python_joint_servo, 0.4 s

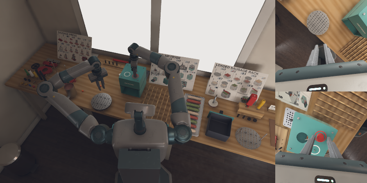R joints 106 0 -99 58 -72 91 -30, 696 59 259, 0 0 -100, -100 6 0, 48. L joints 125 56 -103 117 114 -96 94, 490 307 317, 0 0 -100, 55 -83 0, 21. Torso joints 669. Base. Camera -448 -35 1446, 62 5 -78, 3 -100 -4
right.servo_j([1.858, 0.005, -1.721, 1.020, -1.250, 1.595, -0.515])
right.gripper.move(0.048)
left.servo_j([2.177, 0.982, -1.790, 2.045, 1.991, -1.678, 1.633])
left.gripper.move(0.021)
torso.move(0.669)
base.move(0.000, 0.000, 0.000)

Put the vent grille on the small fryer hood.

right.servo_j([1.948, 0.201, -1.719, 1.418, -1.197, 1.559, -0.325])
left.servo_j([2.178, 0.981, -1.789, 2.045, 1.992, -1.679, 1.634])
